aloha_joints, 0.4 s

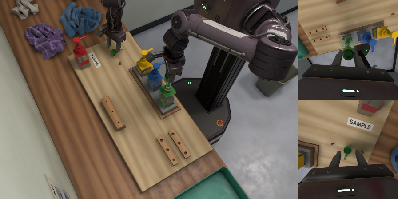R joints 100 56 -124 109 -59 -8 119, 451 -271 96, 11 0 -99, 35 -94 4, 46. L joints 127 32 -115 125 -69 24 160, 377 102 278, -1 0 -100, -34 -94 0, 36. Torso joints 788. Base. Camera 770 558 1168, -26 -40 -88, -86 50 3
[2.224, 0.563, -2.007, 2.179, -1.204, 0.412, 2.799, 0.33, 1.744, 0.982, -2.173, 1.902, -1.029, -0.142, 2.085, 0.42, 0.788, 0.000, 0.000, 0.000]

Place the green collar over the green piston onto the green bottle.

[2.221, 0.562, -2.008, 2.180, -1.204, 0.407, 2.798, 0.28, 1.740, 0.982, -2.174, 1.900, -1.025, -0.145, 2.084, 0.42, 0.788, 0.000, 0.000, 0.000]
